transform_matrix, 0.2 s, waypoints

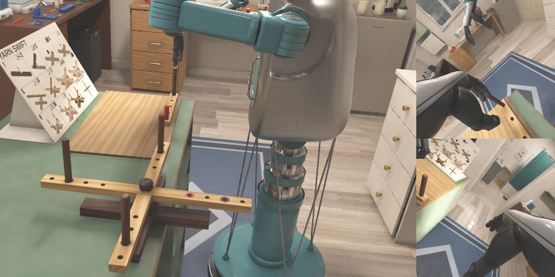R 349 -419 1016, 0 0 -100, 100 0 0, 96, tips 15 -12 123, 21 106 124, 4 106 125. L 437 -83 986, -1 1 -100, -13 99 2, 42, tips 15 -18 125, 24 -75 125, 7 -75 125. Base. Camera 75 1348 1436, 14 -88 -46, -98 -19 8
right matrix: -0.003 1.000 -0.003 0.349 1.000 0.003 -0.003 -0.419 -0.003 -0.003 -1.000 1.016; gripper: 0.096; thumb: 0.015 -0.012 0.123; index: 0.021 0.106 0.124; middle: 0.004 0.106 0.125
left matrix: -0.991 -0.133 -0.011 0.437 -0.133 0.991 0.014 -0.083 0.009 0.015 -1.000 0.986; gripper: 0.042; thumb: 0.015 -0.018 0.125; index: 0.024 -0.075 0.125; middle: 0.007 -0.075 0.125
base: 0.000 0.000 0.000

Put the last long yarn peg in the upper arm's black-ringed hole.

right matrix: -0.002 1.000 -0.003 0.349 1.000 0.002 -0.001 -0.419 -0.001 -0.003 -1.000 1.016
left matrix: -0.991 -0.134 0.001 0.446 -0.134 0.991 0.003 -0.125 -0.002 0.003 -1.000 0.969
